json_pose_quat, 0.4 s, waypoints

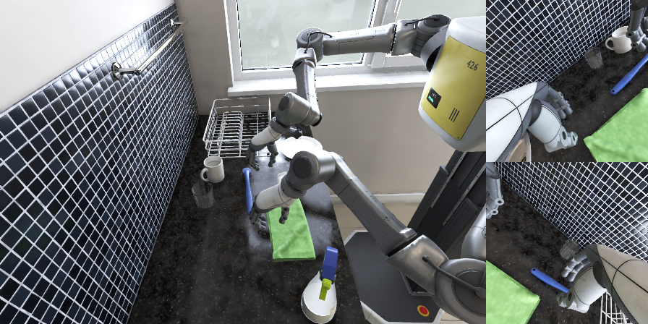R 654 1 1035, -4 0 -100, 99 14 -4, 32, tips 15 27 134, 25 75 135, 6 75 135, -12 75 132. L 633 240 1034, -10 1 -100, -100 2 10, 36, tips 14 -24 134, 25 -76 135, 7 -76 135, -11 -77 131. Camera 650 690 1633, 9 -76 -64, -100 -5 -8
{"right": {"position": [0.654, 0.001, 1.035], "rotation": [0.017, -0.657, -0.753, 0.014], "gripper": 0.032, "thumb": [0.015, 0.027, 0.134], "index": [0.025, 0.075, 0.135], "middle": [0.006, 0.075, 0.135], "ring": [-0.012, 0.075, 0.132]}, "left": {"position": [0.633, 0.240, 1.034], "rotation": [0.031, 0.701, -0.712, -0.037], "gripper": 0.036, "thumb": [0.014, -0.024, 0.134], "index": [0.025, -0.076, 0.135], "middle": [0.007, -0.076, 0.135], "ring": [-0.011, -0.077, 0.131]}}

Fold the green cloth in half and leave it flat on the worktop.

{"right": {"position": [0.652, -0.001, 1.051], "rotation": [0.018, -0.657, -0.753, 0.017], "gripper": 0.044, "thumb": [0.014, 0.021, 0.134], "index": [0.025, 0.081, 0.135], "middle": [0.006, 0.081, 0.135], "ring": [-0.012, 0.082, 0.131]}, "left": {"position": [0.631, 0.237, 1.051], "rotation": [0.034, 0.700, -0.712, -0.039], "gripper": 0.044, "thumb": [0.013, -0.021, 0.134], "index": [0.025, -0.081, 0.135], "middle": [0.007, -0.081, 0.135], "ring": [-0.011, -0.082, 0.131]}}
